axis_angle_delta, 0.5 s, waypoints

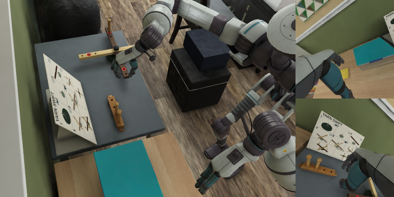R 707 -435 195, 2 -1 -100, 86 -51 2, 35, tips 22 30 153, 34 86 154, 9 86 154. L 765 234 345, 0 0 -100, -100 0 0, 119, tips 22 14 152, 30 -130 154, 6 -130 154. Base. Camera 1218 364 1210, -40 -47 -78, -82 57 8

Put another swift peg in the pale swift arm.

right position: 8.9 7.8 -1.8; rotation: 0.53 0.84 -0.10 1.0; gripper: 3.5; thumb: 0.0 0.0 0.0; index: 0.0 0.0 0.0; middle: 0.0 0.0 0.0
left position: 0.0 0.0 0.0; rotation: -0.97 -0.18 -0.17 0.1
base: 0.0 0.0 0.0
